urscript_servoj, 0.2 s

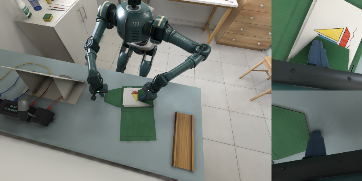R joints 77 -8 -65 40 -119 99 12, 569 13 13, -5 -3 -100, 51 -86 0, 0. L joints 103 73 -115 108 -79 47 -23, 477 286 31, 34 -40 -85, -78 -62 -2, 0. Torso joints 244. Base. Camera 838 395 790, -46 -20 -87, -43 90 2
servoj([1.3374, -0.1339, -1.1316, 0.6899, -2.0734, 1.7341, 0.2116]) # right
rq_move(255) # right
servoj([1.8036, 1.2682, -2.0152, 1.8898, -1.3835, 0.8169, -0.3933]) # left
rq_move(255) # left
set_torso([0.244])
set_base([0.000, 0.000, 0.0000])

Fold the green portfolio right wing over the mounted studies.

servoj([1.3460, -0.1608, -1.1330, 0.6516, -2.0723, 1.7271, 0.2052]) # right
servoj([1.7723, 1.2459, -2.0363, 1.8641, -1.3923, 0.7951, -0.3984]) # left
set_torso([0.243])
set_base([0.000, 0.000, -0.0003])
